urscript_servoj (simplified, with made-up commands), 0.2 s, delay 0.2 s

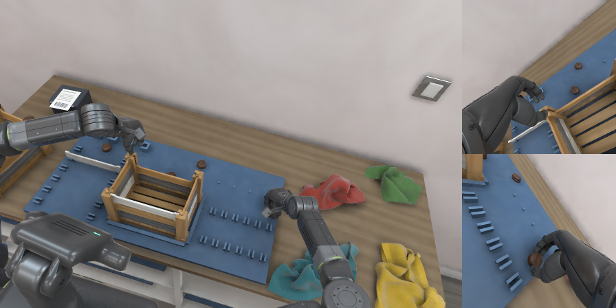R joints 115 63 -123 89 106 -37 -11, 568 -355 37, 0 0 -100, 87 49 0, 29, tips 15 24 124, 24 68 125, 6 68 125, -10 40 64, -21 39 58. L joints 111 39 -82 102 74 -85 61, 544 125 220, -3 -2 -100, -100 6 3, 22, tips 15 -28 125, 24 -65 125, 7 -65 125, -10 -41 64, -22 -39 57. Torso joints 205. Base. Camera -29 -242 1003, 64 7 -77, 24 -96 11
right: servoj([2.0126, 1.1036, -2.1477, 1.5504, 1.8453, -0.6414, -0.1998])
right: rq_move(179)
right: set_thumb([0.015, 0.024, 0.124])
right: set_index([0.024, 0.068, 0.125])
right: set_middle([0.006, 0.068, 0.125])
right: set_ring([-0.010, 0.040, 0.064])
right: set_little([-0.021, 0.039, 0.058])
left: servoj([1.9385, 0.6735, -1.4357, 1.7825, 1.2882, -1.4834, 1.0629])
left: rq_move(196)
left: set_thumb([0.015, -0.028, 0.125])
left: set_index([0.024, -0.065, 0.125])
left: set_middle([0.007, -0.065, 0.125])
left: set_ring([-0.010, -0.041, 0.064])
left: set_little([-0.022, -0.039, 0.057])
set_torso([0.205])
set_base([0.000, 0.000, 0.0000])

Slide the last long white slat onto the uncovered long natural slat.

right: servoj([2.0708, 1.1165, -2.1153, 1.5592, 1.8495, -0.7271, -0.1872])
right: rq_move(219)
right: set_thumb([0.016, 0.035, 0.122])
right: set_index([0.023, 0.061, 0.123])
right: set_middle([0.006, 0.062, 0.123])
right: set_ring([-0.010, 0.040, 0.060])
right: set_little([-0.020, 0.039, 0.054])
left: servoj([1.9181, 0.9332, -1.4228, 1.7925, 1.3087, -1.4205, 0.8379])
left: set_thumb([0.015, -0.028, 0.124])
left: set_index([0.024, -0.066, 0.125])
left: set_ring([-0.010, -0.040, 0.065])
left: set_little([-0.022, -0.039, 0.059])
set_base([0.000, 0.000, -0.0002])
